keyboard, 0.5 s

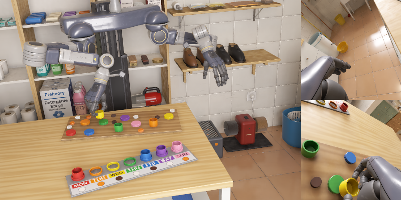R -270 646 1339, 0 100 1, -46 0 -89, 18, tips 17 23 107, 17 69 108, 6 44 67, -10 40 60, -21 40 54. L 253 579 1498, 0 100 0, -47 0 89, 96, tips 15 12 123, 21 -106 124, 4 -106 125, -13 -107 122, -28 -104 102. Base. Camera 691, -3 40 91, 100 7 0

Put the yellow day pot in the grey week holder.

R> d30 s116 q15 x15 middle 0 0 -3 ring 0 1 -2 little -1 1 -2
